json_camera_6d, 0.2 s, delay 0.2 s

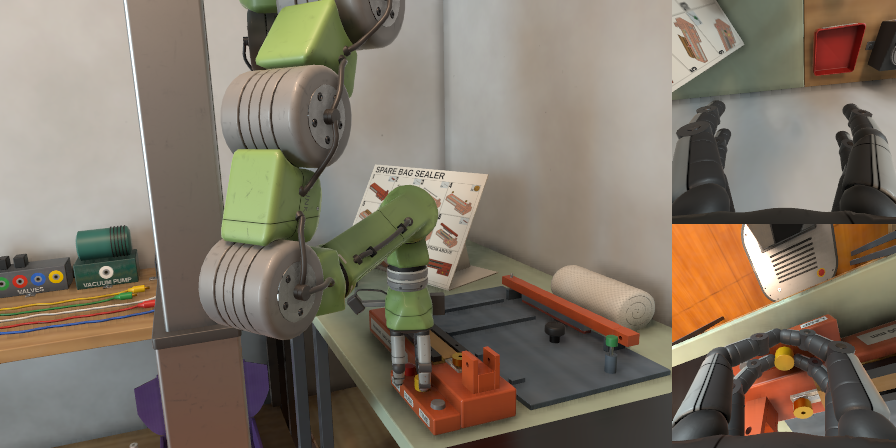R 114 236 869, 6 98 21, 6 -22 97, 0, tips 18 -7 139, 18 2 137, -18 17 145, -18 -17 145. L -139 -211 1636, 3 89 46, -99 10 -13, 126, tips 18 74 147, 18 -74 147, -18 -74 147, -18 74 147. Base. Camera 472, -6 -97 -22
{"right": {"position": [0.114, 0.236, 0.869], "rotation": [-0.996, 0.042, 0.073, 0.063, -0.216, 0.974], "gripper": 0.000, "thumb": [0.018, -0.007, 0.139], "index": [0.018, 0.002, 0.137], "middle": [-0.018, 0.017, 0.145], "ring": [-0.018, -0.017, 0.145]}, "left": {"position": [-0.139, -0.211, 1.636], "rotation": [0.159, 0.451, -0.878, -0.987, 0.101, -0.127], "gripper": 0.126, "thumb": [0.018, 0.074, 0.147], "index": [0.018, -0.074, 0.147], "middle": [-0.018, -0.074, 0.147], "ring": [-0.018, 0.074, 0.147]}, "base": [0.000, 0.000, 0.000]}

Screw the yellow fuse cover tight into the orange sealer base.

{"right": {"position": [0.114, 0.235, 0.870], "rotation": [-0.996, 0.041, 0.075, 0.065, -0.216, 0.974], "gripper": 0.003, "thumb": [0.018, -0.014, 0.142], "index": [0.018, 0.010, 0.142], "middle": [-0.018, 0.002, 0.140], "ring": [-0.018, -0.003, 0.140]}, "left": {"position": [-0.139, -0.211, 1.637], "rotation": [0.159, 0.451, -0.878, -0.987, 0.100, -0.127], "gripper": 0.126, "thumb": [0.018, 0.074, 0.147], "index": [0.018, -0.074, 0.147], "middle": [-0.018, -0.074, 0.147], "ring": [-0.018, 0.074, 0.147]}, "base": [0.000, 0.000, 0.000]}
